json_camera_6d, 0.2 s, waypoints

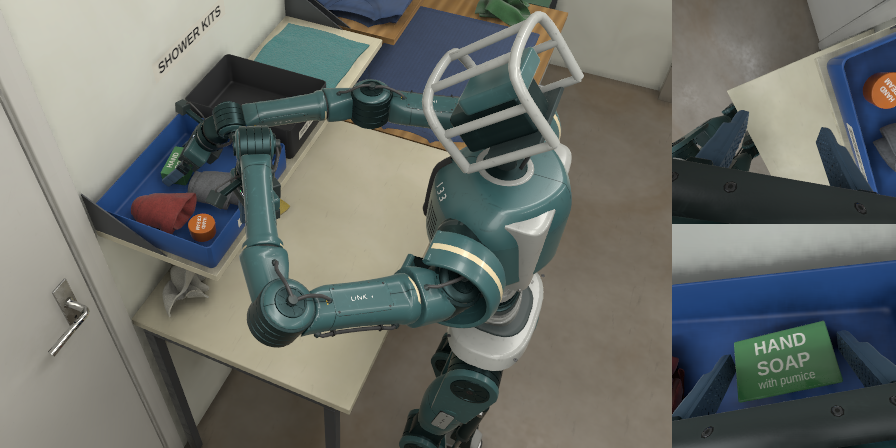R -357 -138 1589, -65 37 66, 24 -73 65, 106. L -152 12 1321, -8 70 71, -50 -64 58, 72. Base. Camera 2255, -1 -65 -76
{"right": {"position": [-0.357, -0.138, 1.589], "rotation": [-0.719, -0.579, -0.384, 0.239, -0.725, 0.645], "gripper": 0.106}, "left": {"position": [-0.152, 0.012, 1.321], "rotation": [-0.860, 0.317, -0.400, -0.505, -0.644, 0.575], "gripper": 0.072}, "base": [0.000, 0.000, 0.000]}

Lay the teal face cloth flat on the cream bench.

{"right": {"position": [-0.348, -0.150, 1.573], "rotation": [-0.720, -0.578, -0.384, 0.239, -0.726, 0.645], "gripper": 0.106}, "left": {"position": [-0.149, 0.007, 1.326], "rotation": [-0.860, 0.317, -0.400, -0.505, -0.644, 0.575], "gripper": 0.072}, "base": [0.000, 0.000, 0.000]}
